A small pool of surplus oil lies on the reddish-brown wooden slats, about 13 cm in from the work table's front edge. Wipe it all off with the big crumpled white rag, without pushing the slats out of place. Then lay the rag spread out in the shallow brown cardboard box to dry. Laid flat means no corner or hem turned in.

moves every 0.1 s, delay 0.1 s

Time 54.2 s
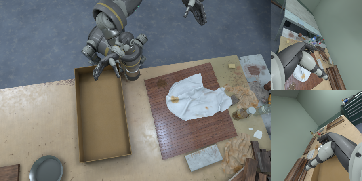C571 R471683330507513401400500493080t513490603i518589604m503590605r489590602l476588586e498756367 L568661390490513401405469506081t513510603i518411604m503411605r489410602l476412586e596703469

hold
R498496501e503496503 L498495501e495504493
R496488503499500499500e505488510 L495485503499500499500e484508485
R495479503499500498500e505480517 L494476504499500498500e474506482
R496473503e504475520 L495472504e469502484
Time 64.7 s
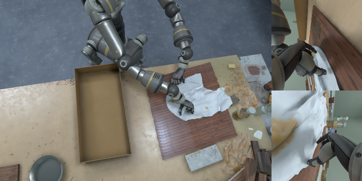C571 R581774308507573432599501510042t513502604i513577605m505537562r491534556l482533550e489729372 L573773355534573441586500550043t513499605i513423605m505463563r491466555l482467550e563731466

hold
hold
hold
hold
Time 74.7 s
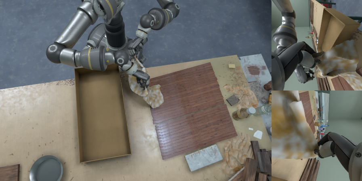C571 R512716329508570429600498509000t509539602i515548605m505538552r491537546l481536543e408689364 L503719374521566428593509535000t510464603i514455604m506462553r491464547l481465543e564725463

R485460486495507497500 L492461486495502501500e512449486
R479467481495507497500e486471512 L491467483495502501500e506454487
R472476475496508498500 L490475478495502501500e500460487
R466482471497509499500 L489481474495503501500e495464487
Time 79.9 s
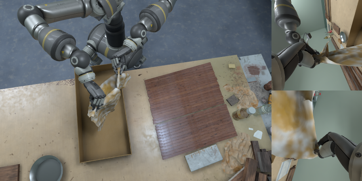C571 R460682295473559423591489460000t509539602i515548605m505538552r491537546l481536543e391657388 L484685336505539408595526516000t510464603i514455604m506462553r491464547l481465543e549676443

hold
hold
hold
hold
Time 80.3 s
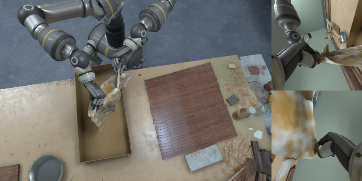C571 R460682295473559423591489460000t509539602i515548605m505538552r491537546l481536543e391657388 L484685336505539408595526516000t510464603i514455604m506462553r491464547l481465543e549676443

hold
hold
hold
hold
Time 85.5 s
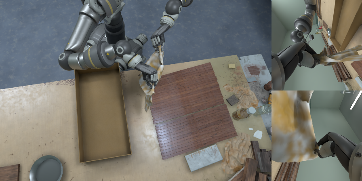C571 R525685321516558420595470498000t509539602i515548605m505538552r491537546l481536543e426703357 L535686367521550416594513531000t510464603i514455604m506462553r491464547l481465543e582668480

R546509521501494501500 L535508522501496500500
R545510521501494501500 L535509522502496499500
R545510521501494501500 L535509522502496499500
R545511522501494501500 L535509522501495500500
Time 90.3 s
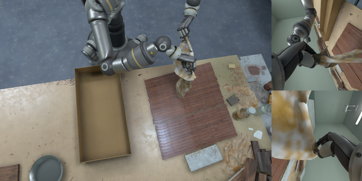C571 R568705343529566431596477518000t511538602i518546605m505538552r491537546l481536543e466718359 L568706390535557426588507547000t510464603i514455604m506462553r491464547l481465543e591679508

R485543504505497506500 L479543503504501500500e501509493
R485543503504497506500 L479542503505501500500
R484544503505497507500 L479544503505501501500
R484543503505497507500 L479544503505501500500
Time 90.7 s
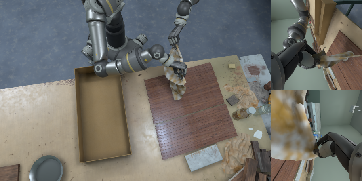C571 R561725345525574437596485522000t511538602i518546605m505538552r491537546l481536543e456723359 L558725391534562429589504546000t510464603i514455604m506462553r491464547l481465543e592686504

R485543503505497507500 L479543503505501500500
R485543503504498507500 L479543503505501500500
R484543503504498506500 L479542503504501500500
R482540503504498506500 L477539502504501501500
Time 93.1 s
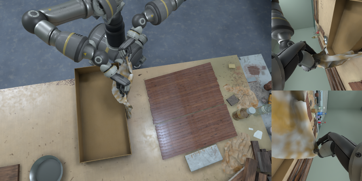C571 R484701313496565424600497492000t511539602i519546605m505538552r491537546l481536543e396656384 L491704358518554418595513530000t510464603i514455604m506462553r491464547l481465543e563683452

R467474472497509501500 L491475467493503502500e481491485
R467473473496509501500 L491473467492502503500e480492485
R467473475496509500500 L490474468491502503500t505485494i503515493
R469475477497509500500 L491476469491502502500t504487495i502514494
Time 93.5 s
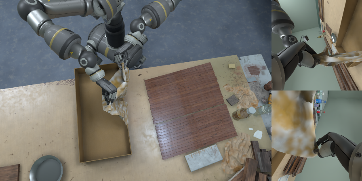C571 R469689301485561422598497478000t511539602i519546605m505538552r491537546l481536543e396648390 L486692344513545412595520524000t510464603i514455604m506462553r491464547l481465543e554679446

R476480482498508501500 L493481475491503502500t505485494i503515493
R483485488498507501500 L495486483492503503500t505487495i503514494
R491492494 L499493491495502502500
R498498498499501500500 L500498497
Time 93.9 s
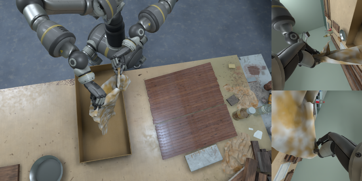C571 R460683295476558422595497469000t511539602i519546605m505538552r491537546l481536543e397645392 L484685335508535407595525518000t513464603i519456605m506462553r491464547l481465543e549678442

hold
hold
R500500500
hold
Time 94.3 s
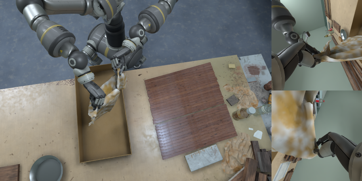C571 R460683295476558422595497469000t511539602i519546605m505538552r491537546l481536543e396645392 L484685335508535407595525518000t513464603i520457604m506462553r491464547l481465543e549678442

hold
hold
hold
hold
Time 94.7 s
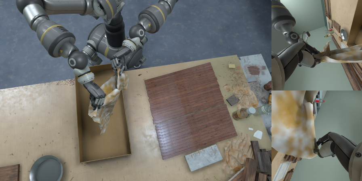C571 R460683295476558422595497469000t511539602i519546605m505538552r491537546l481536543e396645392 L484685335508535407595525518000t513464603i520457604m506462553r491464547l481465543e549678442

hold
hold
hold
hold
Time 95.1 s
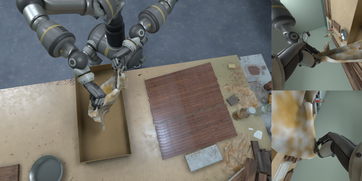C571 R460683295477558422595497469000t511539602i519546605m505538552r491537546l481536543e396645392 L484685335508535407595525518000t513464603i520457604m506462553r491464547l481465543e549678442

hold
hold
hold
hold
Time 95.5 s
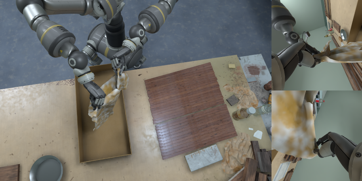C571 R460683295477558422595497469000t511539602i519546605m505538552r491537546l481536543e396645392 L484685335508535407595525518000t513464603i520457604m506462553r491464547l481465543e549678442

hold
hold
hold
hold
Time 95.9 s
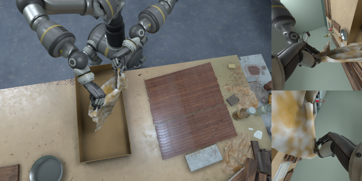C571 R460683295477558422595497469000t511539602i519546605m505538552r491537546l481536543e396645392 L484685335508535407595525518000t513464603i520457604m506462553r491464547l481465543e549678442

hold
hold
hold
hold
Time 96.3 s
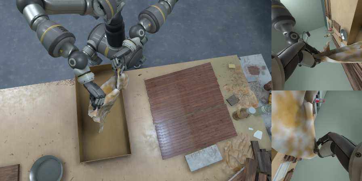C571 R460683295476558422595497469000t511539602i519546605m505538552r491537546l481536543e396645392 L484685335508535407595525518000t513464603i520457604m506462553r491464547l481465543e549678442

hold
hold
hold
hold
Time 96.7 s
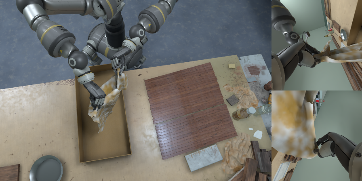C571 R460683295477558422595497469000t511539602i519546605m505538552r491537546l481536543e396645392 L484685335508535407595525518000t513464603i520457604m506462553r491464547l481465543e549678442

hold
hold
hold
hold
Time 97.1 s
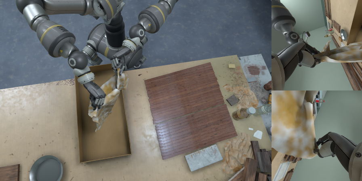C571 R460683295477558422595497469000t511539602i519546605m505538552r491537546l481536543e396645392 L484685335508535407595525518000t513464603i520457604m506462553r491464547l481465543e549678442

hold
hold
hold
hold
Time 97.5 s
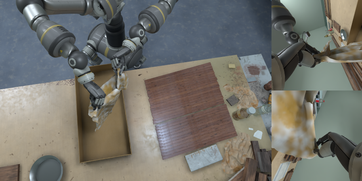C571 R460683295477558422595497469000t511539602i519546605m505538552r491537546l481536543e396645392 L484685335508535407595525518000t513464603i520457604m506462553r491464547l481465543e549678442

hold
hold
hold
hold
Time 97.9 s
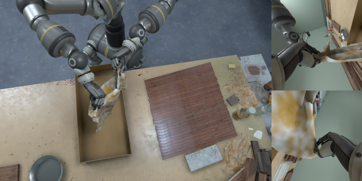C571 R460683295477558422595497469000t511539602i519546605m505538552r491537546l481536543e396645392 L484685335508535407595525518000t513464603i520457604m506462553r491464547l481465543e549678442

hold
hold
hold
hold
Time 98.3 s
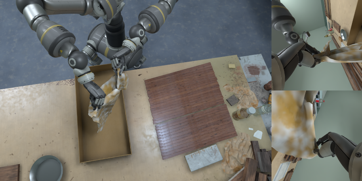C571 R460683295477558422595497469000t511539602i519546605m505538552r491537546l481536543e396645392 L484685335508535407595525518000t513464603i520457604m506462553r491464547l481465543e549678442

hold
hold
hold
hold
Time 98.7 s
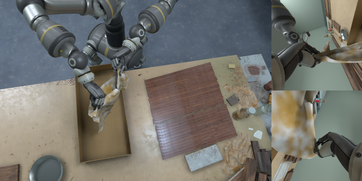C571 R460683295477558422595497469000t511539602i519546605m505538552r491537546l481536543e396645392 L484685335508535407595525518000t513464603i520457604m506462553r491464547l481465543e549678442

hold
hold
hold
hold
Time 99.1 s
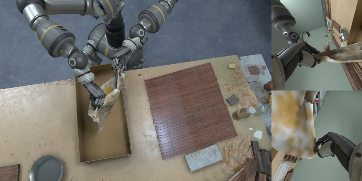C571 R460683295476558422595497469000t511539602i519546605m505538552r491537546l481536543e396645392 L484685335508535407595525518000t513464603i520457604m506462553r491464547l481465543e549678442

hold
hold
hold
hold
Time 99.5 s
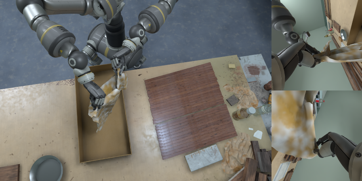C571 R460683295476558422595497469000t511539602i519546605m505538552r491537546l481536543e396645392 L484685335508535407595525518000t513464603i520457604m506462553r491464547l481465543e549678442

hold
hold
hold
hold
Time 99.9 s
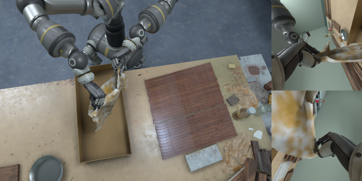C571 R460683295476558422595497469000t511539602i519546605m505538552r491537546l481536543e396645392 L484685335508535407595525518000t513464603i520457604m506462553r491464547l481465543e549678442

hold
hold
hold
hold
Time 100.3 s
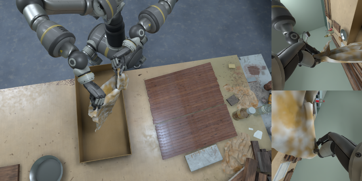C571 R460683295477558422595497469000t511539602i519546605m505538552r491537546l481536543e396645392 L484685335508535407595525518000t513464603i520457604m506462553r491464547l481465543e549678442

R501506502502501500500 L502509501500501500500
R502513504503502499500 L504519502501502500500
R500521507504502499500 L504529502501502500500
R495526511505503500500 L503537501501502499500
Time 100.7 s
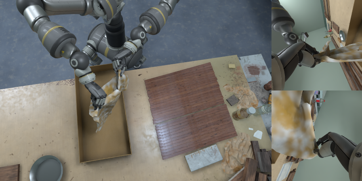C571 R460688297475561425594498467000t511539602i519546605m505538552r491537546l481536543e396647392 L485693336506536407595525516000t513464603i520457604m506462553r491464547l481465543e550683443

R490528514505503500500 L500541502502502499500
R488528515505503499500 L498540504502502499500
R488528516506503500500 L496541504502502498500
R488528517506503500500 L496541504503502498500
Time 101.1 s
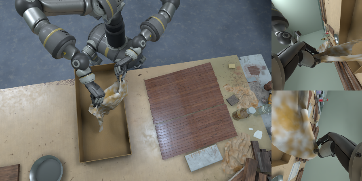C571 R456701304472567431593500462000t511539602i519546605m505538552r491537546l481536543e392649394 L484711337504538408596523514000t513464603i520457604m506462553r491464547l481465543e551694443

R489528518506503500500 L496540504503502498500
R490528518506503500500 L496539504503502498500
R489529519506503500500 L495539506503502499500
R488529520506504500500 L494536508503502499500
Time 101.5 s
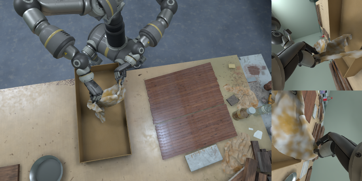C571 R451714312470573439591503458000t511539602i519546605m505538552r491537546l481536543e388652396 L482729339502542409597520512000t513464603i520457604m506462553r491464547l481465543e550703443

R485527522506504501500 L491527514503503498500
R481526523506503501500 L488518519503503498500
R479526523506503500500 L486513522504504498500e504514507
R479525523507503500500 L485511523504505499500e503516508
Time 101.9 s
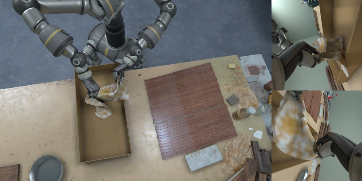C571 R443726322466578448588507454000t511539602i519546605m505538552r491537546l481536543e385653401 L477739347499547412598516508000t513464603i520457604m506462553r491464547l481465543e551710445

R480525524507503501500 L485510523504505499500e503517508
R480525525507503501500 L485509523504504499500e502518508
R481525525507503500500 L485509523504504499500e500521508
R481524524506502500500 L485509523504505499500e499522509
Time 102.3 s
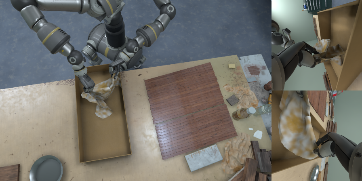C571 R434737334464583458586513451000t511539602i519546605m505538552r491537546l481536543e382654407 L471743358494552415599514502000t513464603i520457604m506462553r491464547l481465543e551719449

R481524525506502501500 L485510523503505499500e498520508
R482525526507502501500 L485509523503504499500e497520509
R482525526507502500500 L485509523504504499500e497518508
R483525525507502500500 L486509521503504499500e498513506
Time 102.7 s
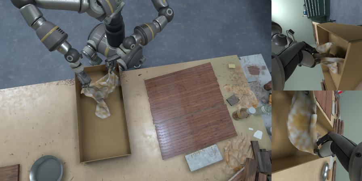C571 R426749346462587467585518450000t511539602i519546605m505538552r491537546l481536543e379655412 L464748368489556418599513496000t512464603i520457604m506462553r491464547l481465543e550728453

R486525519506502500500 L488507513502502499500e496508502
R489526512506501500500 L490505503502501500500e492505499
R494528504506501500500 L492504497502501500500e490505497
R499528498505501499500 L494503495e491505497
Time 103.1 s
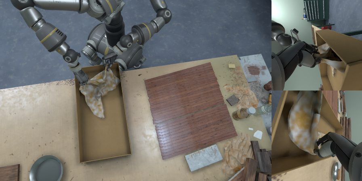C571 R421760352462589476584522450000t511539602i519546605m505538552r491537546l481536543e378660411 L459750371488559420599512494000t512464603i520457604m506462553r491464547l481465543e547731453

R505526491503500499500 L495502494501500499500e492502496
R509523486502500499500 L495501495
R510521485502501499500 L495502495
R510518486502501499500 L496502496
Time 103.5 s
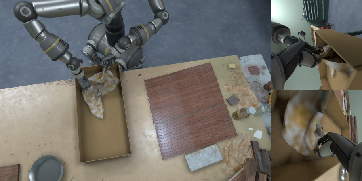C571 R424771347464591480584523451000t511539602i519546605m505538552r491537546l481536543e379669401 L457751369488560421599511494000t512464603i520457604m506462553r491464547l481465543e544731451

R508513489 L496501496500499500500
R505509492501500499500 L497502496
R502505496 L498501498
hold
